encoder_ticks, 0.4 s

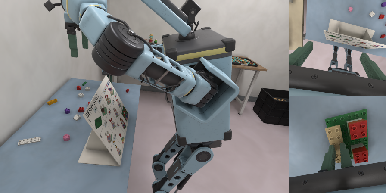R joints 83 60 -83 64 -95 73 -88, 505 -535 48, 0 0 -100, 100 4 0, 13. L joints 135 31 -82 82 113 -115 59, 465 180 499, 0 0 -100, 2 -100 0, 110. Torso joints 480. Base. Camera 230 828 681, -2 -88 -47, -99 -3 9
2989,2733,1108,2779,970,2882,1045,13,3582,2399,1115,2979,3335,740,2719,110,480,0,0,2048

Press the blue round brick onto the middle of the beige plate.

3012,2751,1117,2805,970,2915,1052,13,3582,2397,1114,2976,3334,740,2718,110,480,0,0,2048
